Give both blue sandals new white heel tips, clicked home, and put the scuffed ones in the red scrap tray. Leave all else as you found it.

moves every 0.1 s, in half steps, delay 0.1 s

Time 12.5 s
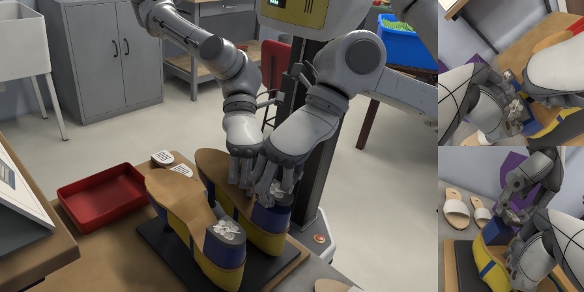C533 R517602367502595470504470405000t522547587i518553635m507547580r489543571e459540471 L527588355500600499574501567037t514477634i527423636m506423636r489455564e629565385

L500478502t506449477r500499497
L498482502t506449477
Lt506449477r500499499
L498496502t506449477r500499499
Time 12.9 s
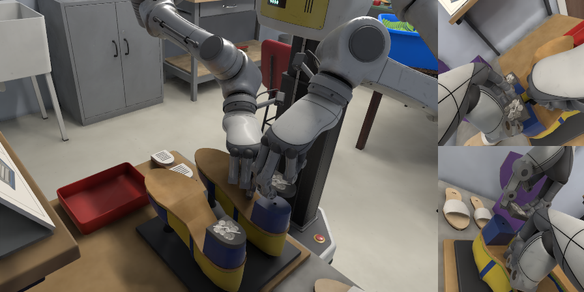C533 R517602367502595470504470405000t522547587i518553635m507547580r489543571e459540471 L527585355500600500574500567038t514477634i527423636m506423636r489454561e628563384

Lt506449477
Lt506449477
Lt506449477
Lt506449477
Lt506449477
L496500501t506449477
Lt506449477
L498498502t506449477
Lt506449476i496528490
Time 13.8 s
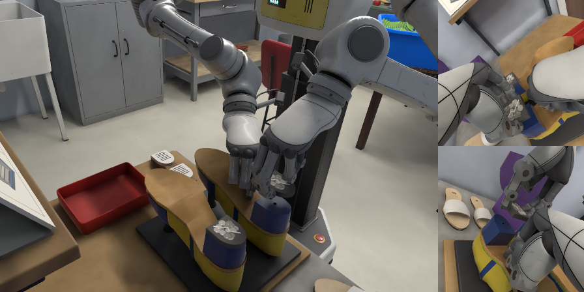C533 R517602367502595470504470405000t522547587i518553635m507547580r489543571e459540471 L526585355500600500574500567038t514477634i527423636m506423636r489454560e628563384

R495512507 Lt506449476
R493496507502502502500 Lt506449477
R490476510502504502500i500499499 L498496502t506449477
R479446520500508500500 L493482505t506449477
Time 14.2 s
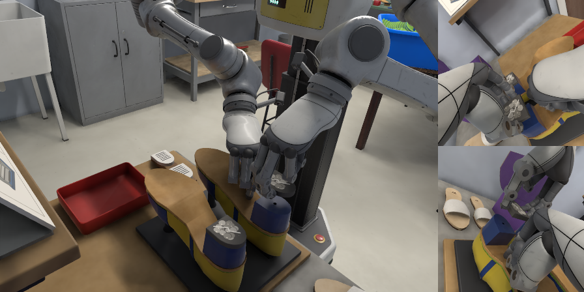C533 R517601367501595470504470405000t522547587i518553635m507547580r489543571e459539471 L527585355500600500574500567037t514477634i527423636m506423636r489454560e628563384

R468424535500512500500 L482468514t506449476
R445436555500512500500i500501501 L452470527t506449476
R426462571500512500500e434486559 L422482537t506449476
R413480578500512500500e430494572 L400494544t506449477
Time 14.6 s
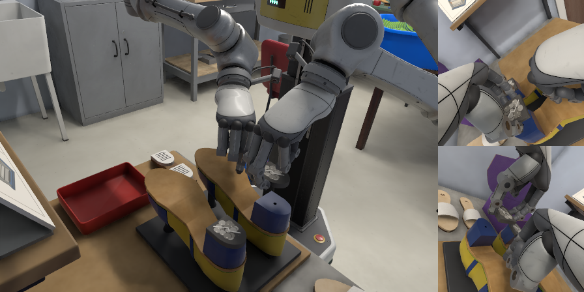C533 R510590373499595470497470405000t522547587i519549634m507547580r489543571e451533475 L522581357500600500574500567038t514477634i527423636m506423636r489454560e623563382

R411484578502512500500i500502501e435492576 L395498547t506449477
R413486580502510500500 L395498549t506449476
R416484581502510500500 L398496550t506449476
R416484581500512500500 L398498550t506449476
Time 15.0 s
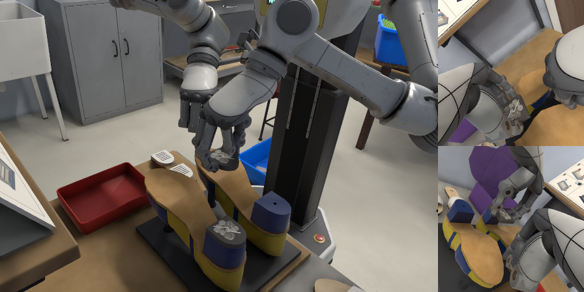C533 R490586390497595470488470405000t522547587i519552635m507547580r489543571e434531495 L498580367500600500574500567037t514477634i527423636m506423636r489454560e595566381

R415484579500512500500 L398498550t506449476
R413484580502512500500 L395498549t506449476
R413484580502512500500 L397498548t506450476
R415486579502512502500 L397500548t506450476
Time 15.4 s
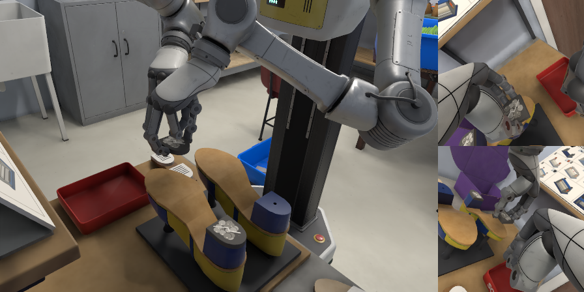C533 R472583406495596471480470407000t522547587i519552635m507547580r489543571e424526514 L477580376501600500574499567037t514477634i527423636m506423636r489454560e573566384

R417486579500510502500 L399504548t506450476e406486528
R417484577500510500500 L403522547t506450477e415490533
R415484577500512500500 L413542545t506450477
R415484577502512500500 L432568539t506450477
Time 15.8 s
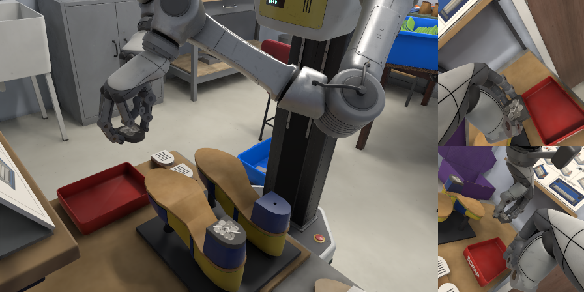C533 R455580422492595471473470408000t522547587i519552635m507547580r489543571e419520535 L456583386501600500574499567037t514477634i527423636m506423636r489454560e555564391

R417486575502512500500 L453588531t506450477
R422486572502510500500 L472600524t506450477
R429486567500510500500 L483598519t506450477
R445488551500508500500 L492578514t506450477
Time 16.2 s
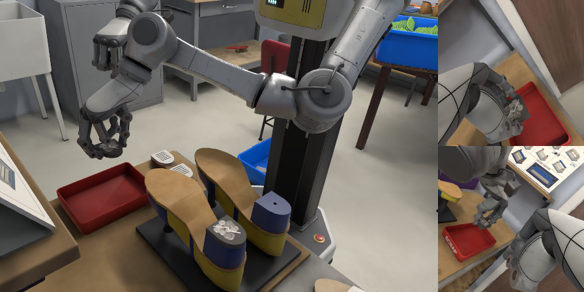C533 R437577437490596472466471411000t522547587i519552635m507547580r489543571e419512554 L446601392501600500574499567037t514477634i527423636m506423636r489454560e551570400

R464492535500506502500 L498554509t506450477e503514514
R483496518 L502526502t506450477
Lt506450477
Lt506450477
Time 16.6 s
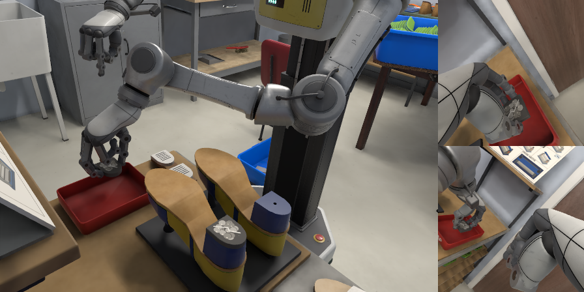C533 R430576444489595473463470412000t522547587i519552635m507547580r489543571e420510560 L445610394500600499574500567037t514477634i527423636m506423636r489454560e552572401

Lt506450477
Lt506450477
Lt506450477
R504498499 L504498499t506450477
R506498497 L506498499t506450477
L506498499t506450477
